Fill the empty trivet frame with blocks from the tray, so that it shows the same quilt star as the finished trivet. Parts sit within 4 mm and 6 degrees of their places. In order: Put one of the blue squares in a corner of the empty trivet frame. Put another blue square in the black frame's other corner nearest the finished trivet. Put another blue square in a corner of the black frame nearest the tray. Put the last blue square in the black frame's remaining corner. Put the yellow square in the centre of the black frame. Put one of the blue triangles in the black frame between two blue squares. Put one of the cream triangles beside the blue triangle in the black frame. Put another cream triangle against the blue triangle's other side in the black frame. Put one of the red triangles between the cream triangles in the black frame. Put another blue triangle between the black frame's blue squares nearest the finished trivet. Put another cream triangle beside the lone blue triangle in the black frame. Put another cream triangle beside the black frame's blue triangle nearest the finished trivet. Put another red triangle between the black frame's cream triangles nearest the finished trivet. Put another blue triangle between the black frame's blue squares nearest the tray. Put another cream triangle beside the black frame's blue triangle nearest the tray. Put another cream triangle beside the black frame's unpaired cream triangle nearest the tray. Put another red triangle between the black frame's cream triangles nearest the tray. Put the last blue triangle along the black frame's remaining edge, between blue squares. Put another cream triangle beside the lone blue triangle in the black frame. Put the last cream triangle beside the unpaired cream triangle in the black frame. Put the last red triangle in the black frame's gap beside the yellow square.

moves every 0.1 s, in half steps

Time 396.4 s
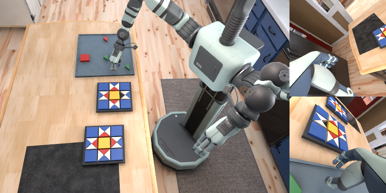C555 R475742469501600499453500412031t513517604i520561606m505561605r491534555e511630491 L558651315501600500583499556081t513510603i518411604m503411605r489410602e648615337

R464500619500546500500
R466500619502546500500
R466500617502546500500
R466500617502548502500 L506502498
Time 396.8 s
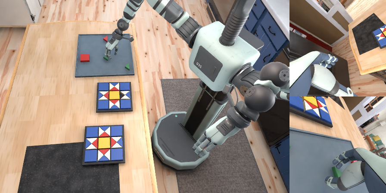C555 R466742497501600500423501436031t513517604i520561606m505561605r491534555e514633502 L558651315501600500583499556081t513510603i518411604m503411605r489410602e648615337

R464500617502548502500
R464498617500546502500
R466498615500544500500e508544548
R470500609500542500500
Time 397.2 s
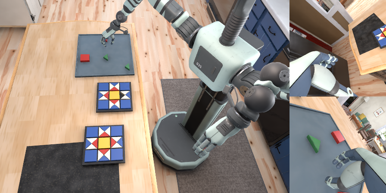C555 R457742523501600500406500466031t513517604i520561606m505561605r491534555e516637511 L558652315501600500583499556081t513510603i518411604m503411605r489410602e648615337

R473502597502540500500
R481502577502532502500
R488504548502520502500
R497504526502510500500
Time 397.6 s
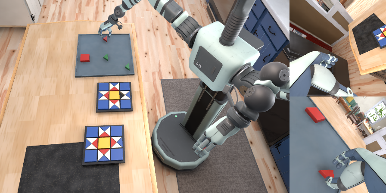C555 R452742539500600500401500488031t513517604i520561606m505561605r491534555e517642517 L558651315501600500583499556081t513510603i518411604m503411605r489410602e648615337

R502504508500504500500
hold
hold
hold
hold
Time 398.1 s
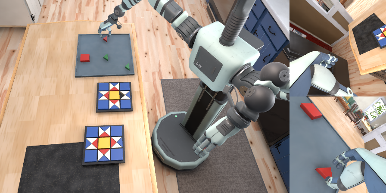C555 R451743541500600500400500491031t513517604i520561606m505561605r491534555e517644517 L558652315501600500583499556081t513510603i518411604m503411605r489410602e648615337

hold
hold
R506498494
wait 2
R506500498
hold
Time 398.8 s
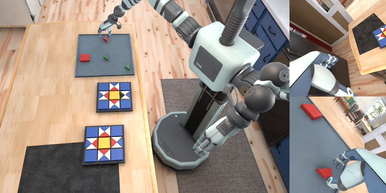C555 R451743541500600500400500491031t513517604i520561606m505561605r491534555e517643517 L558652315501600500583499556081t513510603i518411604m503411605r489410602e648615337

R506506498
R506514498502502500500
R506518498
R506518496500500500500
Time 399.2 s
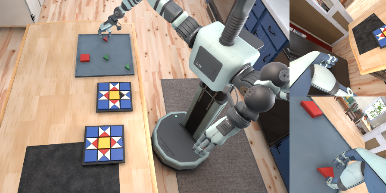C555 R451745541500600501400500492031t513517604i520561606m505561605r491534555e517645517 L558652315501600500583499556081t513510603i518411604m503411605r489410602e648615337

R506516498
R506514498
R506508498
hold
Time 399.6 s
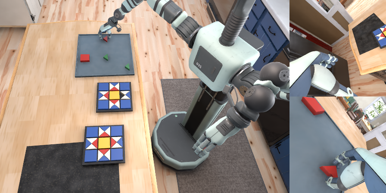C555 R451748541500600500400500492031t513517604i520561606m505561605r491534555e517647518 L558652315501600500583499556081t513510603i518411604m503411605r489410602e648615337

hold
hold
Rt500503500i500495500m500497500
Rt500505500i500493500m500495500
Rm500495500
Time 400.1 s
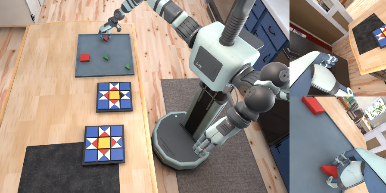C555 R451748541500600500400500492028t513519604i520559606m505559605r491534555e517647518 L558652315501600500583499556081t513510603i518411604m503411605r489410602e648615337

Rt500504500i500493499m500495500
Rt500503500i500493499m500495500
Rt500499500i500497500m500495500
Rt500503499m500499499
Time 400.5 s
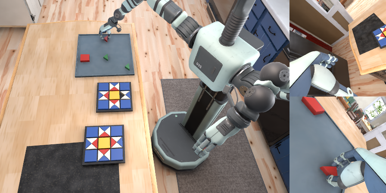C555 R451748541500600500400500492019t513521605i521552606m505553606r491534555e517647518 L558652315501600500583499556081t513510603i518411604m503411605r489410602e648615337

Rt501508498i499498499m500499499r500500499
Rt501509498r500500497
Ri499497499m500498499
R508496496t500506499i499496499m500497499
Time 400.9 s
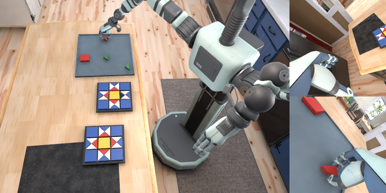C555 R451748541500600500400500492018t513523604i521553606m505554605r491534553e517647518 L558652315501600500583499556081t513510603i518411604m503411605r489410602e648615337

R508488496r500500498
R506480496
R506472496
R508468490500494500500t501506499r500501498
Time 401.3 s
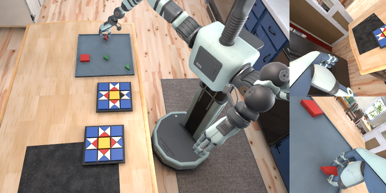C555 R451746541500600500400500492018t512523604i520553606m505554605r491534551e517644517 L558652315501600500583499556081t513510603i518411604m503411605r489410602e648615337

R511472482500486500500
R515478465500474500500
R520490445500460500500
R525496425500444500500
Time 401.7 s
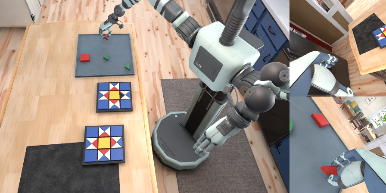C555 R453740535500600500403500475018t513523604i520553606m505554605r491535549e517641515 L558652315501600500583499556081t513510603i518411604m503411605r489410602e648615337

R531500411500434500500
R533500405500428500500
R533500403500426500500t501507499i499495499m500497499r500501499
R535500401500426500500t501508499e480522487
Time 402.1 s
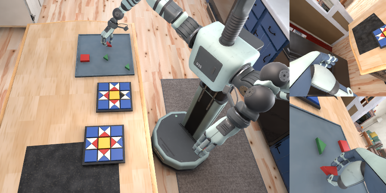C555 R458740516500600500427500431018t513523604i520553606m505554605r491535549e514641511 L558652315501600500583499556081t513510603i518411604m503411605r489410602e648615337

R535500401498426500500t501509498m500496499r500501499e477524481
R535500403498426500500r500501499e471528471
R535500403500426500500i499495498e469526461
R535500401500426500500r500500499
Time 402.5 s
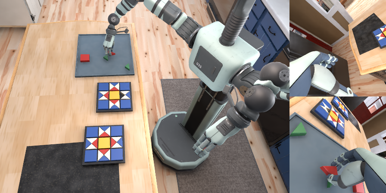C555 R464740496500600500473500404017t513523605i520553606m505554605r491536548e509641503 L558652315501600500583499556081t513510603i518411604m503411605r489410602e648615337

R535500401500426498500
R537500401500426498500
R537500401498426500500
R537502401498426500500
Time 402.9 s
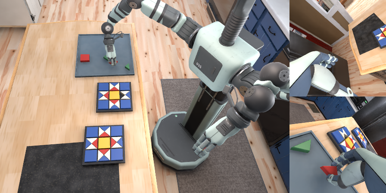C555 R469740478500600500520500402017t513523605i520553605m505554605r491536547e504642488 L558652315501600500583499556081t513510603i518411604m503411605r489410602e648615337

R537502403500426500500
R539500403500426500500
R539500403500426498500
R539500403500428498500
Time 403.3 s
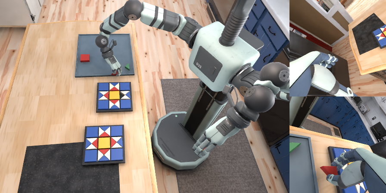C555 R476740455501600500573499431017t513523605i520553605m505554605r491536547e502644469 L558652315501600500583499556081t513510603i518411604m503411605r489410602e648615337

R539502405498428500500
R539502405498426500500
R539502409500428498500
R537502417500434500500
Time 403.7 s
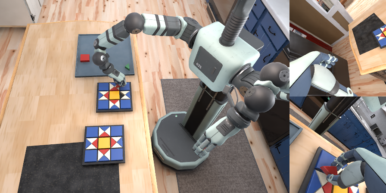C555 R481740435501600500597499477017t513523605i520553605m505554605r491536547e504649451 L558652315501600500583499556081t513510603i518411604m503411605r489410602e648615337

R534504431498444500500e499544474
R528506449498458500500e496538490
R523508469500476500500
R518508487500488500500
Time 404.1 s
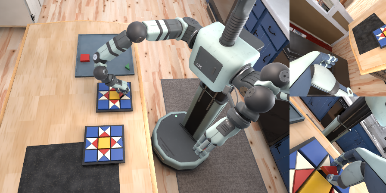C555 R485741423501600500600499508017t513523605i520553605m505554605r491536547e506652442 L558652315501600500583499556081t513510603i518411604m503411605r489410602e648615337

R514506498
hold
hold
hold
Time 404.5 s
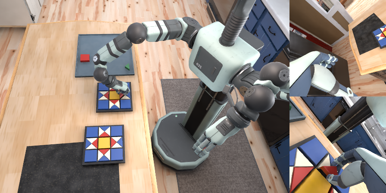C555 R485742422501600500599499510017t513523605i520553605m505554605r491536547e506653442 L558651315501600500583499556081t513510603i518411604m503411605r489410602e648615337

R516506503500498502500
R516508507498496504500
R516510505
R514512504
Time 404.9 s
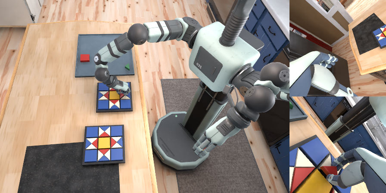C555 R485743423499600499599501511017t513523605i520553605m505554605r491536547e508652439 L558652315501600500583499556081t513510603i518411604m503411605r489410602e648615337

R512512502500500500500
R512510502
R514508502
hold
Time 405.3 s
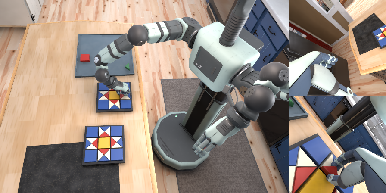C555 R485745423499600499599501511017t513523605i520552605m505554605r491536547e508654439 L558652315501600500583499556081t513510603i518411604m503411605r489410602e648615337

hold
R514502502
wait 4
R512504504
hold
hold
hold
Rt501507498i499497499m500497499
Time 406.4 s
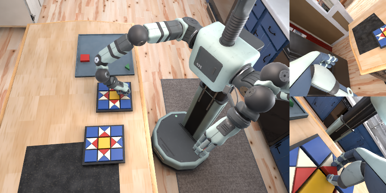C555 R485745423499600499599501511017t513523605i520552605m505553605r491536547e508654439 L558652315501600500583499556081t513510603i518411604m503411605r489410602e648615337

Rt500502500i500499500m500499500
Rt500499500i500501500m500501500
hold
Rt500499500i500501500m500501500
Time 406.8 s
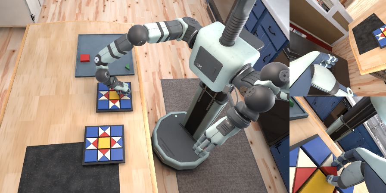C555 R485745423499600499599501511020t512521605i520553605m505554605r491536547e508654439 L558652315501600500583499556081t513510603i518411604m503411605r489410602e648615337

Ri500502500m500502500
Rt500497500i500504500m500504500
Rt500493500i500510500m500509500r500499502
Rt501488500i500514500m500513500r500498505
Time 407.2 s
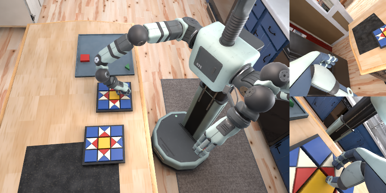C555 R485745424499600499599501511029t512517605i520559605m505560605r491535548e508654439 L558652315501600500583499556081t513510603i518411604m503411605r489410602e648615337

Rt501488499i499514499m500512499r500498506
Rt500493499i499511499m501510499
R514502502t500501500i499507500r500500504
Ri500502500m501503500
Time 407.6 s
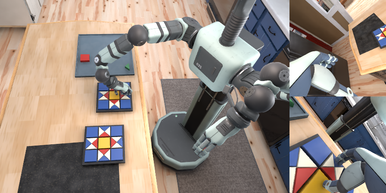C555 R485745424499600499599501511049t513509604i519571604m505571604r491534554e508654439 L558652315501600500583499556081t513510603i518411604m503411605r489410602e648615337

Rt500504501i500499501m500498501
Rt500502500i500497501m500495501
Rt500502500i501495501m500495501
Ri501495500m500496500
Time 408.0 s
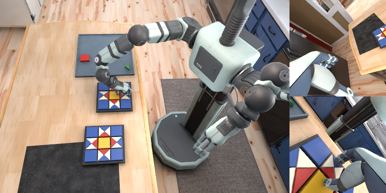C555 R485745424499600499599501511042t513513605i520569606m506567605r491534555e508654439 L558651315501600500583499556081t513510603i518411604m503411605r489410602e648615337

Ri501495500
R512502502i500496500
R512490502
R512476502
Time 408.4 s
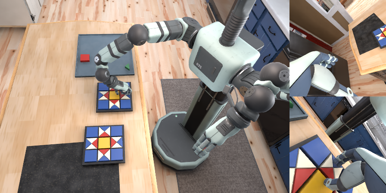C555 R485743424499600499599501511039t513513605i520564605m506566605r491534555e508653439 L558652315501600500583499556081t513510603i518411604m503411605r489410602e648615337

R512458502i500501500
R512446502500500500500
R506442502500506500500
R496442504500514500500
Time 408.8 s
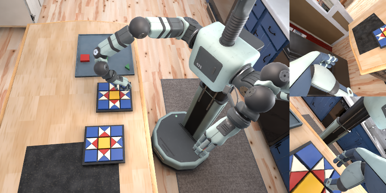C555 R484732424499600499600501508039t513513605i520565605m506566605r491534555e509645441 L558652315501600500583499556081t513510603i518411604m503411605r489410602e648615337

R478442507500528500500
R462444507502540500500
R448446508500552500500
R440454508500560500500
